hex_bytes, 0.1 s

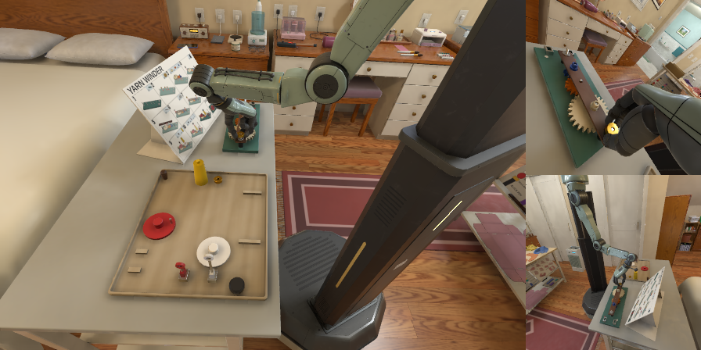R -57 548 775, -1 100 0, 86 0 52, 20, tips 19 35 148, 32 72 151, 8 77 151, -14 52 67. Base. Camera 630, 4 70 71, 100 -5 0

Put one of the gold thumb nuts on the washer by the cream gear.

800800800802801825D347FC7F38028028118017FA80F801800800800800800800
